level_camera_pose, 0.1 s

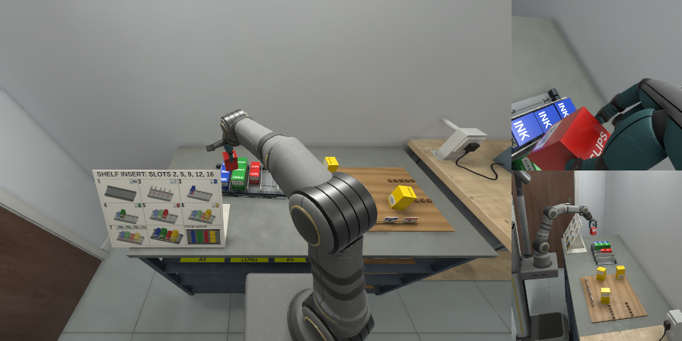R -95 433 499, 0 100 1, -32 0 95, 25, tips 14 13 105, 13 64 105, 6 38 53. Base. Head 0 46. Camera 682, 0 72 70, 100 0 0
R476608375500600501468500595025t500500500i500500500m500500500 B500500500 E500500

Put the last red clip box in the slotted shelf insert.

R476607373500600500459500591009t501517497i501483497
